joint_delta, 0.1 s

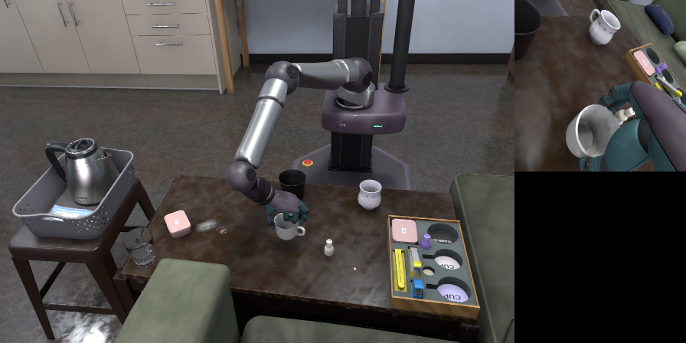R joints 38 73 38 45 -10 95 -131, 588 -167 81, 0 0 -100, -45 89 0, 63, tips 15 9 124, 24 86 126, 6 86 125, -10 41 58, -21 40 52. Torso joints 325. Base. Camera 1445 7 908, -78 -22 -59, -21 97 -9

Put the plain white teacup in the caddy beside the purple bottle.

R523445512582549422602485t500514499i499493500m500493499r500501499l500500500 B500500500
